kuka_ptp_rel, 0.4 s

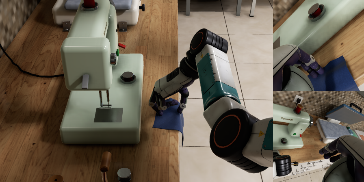R joints 120 30 -77 102 -96 100 -110, 482 -45 461, 0 0 -100, 100 0 0, 93, tips 15 -10 122, 21 103 119, 4 105 123, -13 105 119, -28 101 98. L joints 55 3 -49 62 6 -98 82, 639 66 17, -7 -3 -100, -68 -73 7, 37, tips 15 -21 122, 23 -72 123, 6 -74 123, -8 -31 78, -18 -33 70. Torso joints 481. Camera -1 705 704, 64 -52 -57, -65 -76 -3

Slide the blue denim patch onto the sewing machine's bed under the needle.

R: PTP_REL {A1 -0.01, A2 -0.04, A3 -0.02, A4 -0.06, A5 -0.02, A6 -0.01, A7 -0.02}
L: PTP_REL {A1 4.07, A2 -3.36, A3 -2.26, A4 -10.53, A5 -1.47, A6 1.01, A7 -3.13}
L: GRIP(40.3)
L: SET_index({index_x 0.2, index_y -1.4, index_z 0.2})
